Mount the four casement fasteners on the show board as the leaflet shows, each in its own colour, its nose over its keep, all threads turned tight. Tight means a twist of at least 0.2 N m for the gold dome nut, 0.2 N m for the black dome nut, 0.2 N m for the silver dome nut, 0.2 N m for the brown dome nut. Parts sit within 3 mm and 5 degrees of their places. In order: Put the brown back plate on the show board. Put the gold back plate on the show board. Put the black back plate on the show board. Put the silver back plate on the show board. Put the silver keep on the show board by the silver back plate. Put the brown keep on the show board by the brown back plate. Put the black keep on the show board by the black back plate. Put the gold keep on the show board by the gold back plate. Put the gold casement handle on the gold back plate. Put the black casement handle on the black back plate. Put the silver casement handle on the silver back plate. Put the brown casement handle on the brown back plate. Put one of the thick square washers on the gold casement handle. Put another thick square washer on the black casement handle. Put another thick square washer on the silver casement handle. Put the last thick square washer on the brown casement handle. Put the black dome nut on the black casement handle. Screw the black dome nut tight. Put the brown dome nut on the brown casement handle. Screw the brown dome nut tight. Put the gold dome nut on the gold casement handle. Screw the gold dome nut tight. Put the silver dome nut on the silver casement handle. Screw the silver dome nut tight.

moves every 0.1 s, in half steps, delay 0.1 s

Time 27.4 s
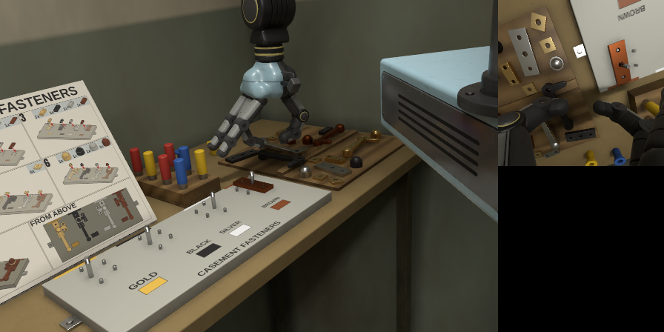C521 R512581499493600498405493470036t500469658i530624657m500528660r470622660e552418446

R538512639502564496500
R529514640500564496500
R525516640500562496500
R522518640500562496500
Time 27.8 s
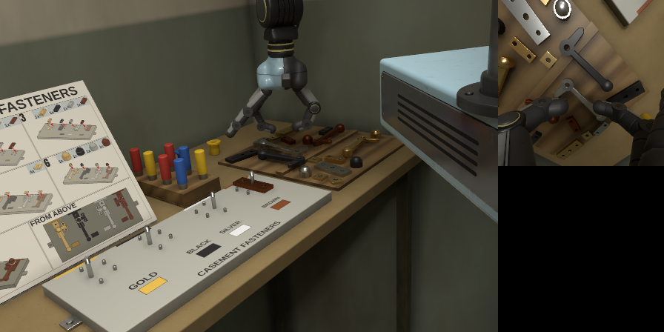C521 R519583527496600500401496515036t500469658i530624657m500528660r470622660e549431456

R520518633500560496500e473594544
R514516623500556496500
R511514607502548496500
R511512589502540498500
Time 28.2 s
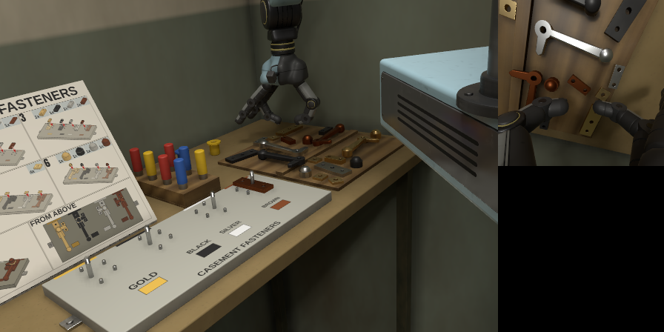C521 R522587554499600499416500554036t500469658i530624657m500528660r470622660e545451465

R508510567502530500500
R505508546502520500500
R501504524502510500500
R499502510500504500500
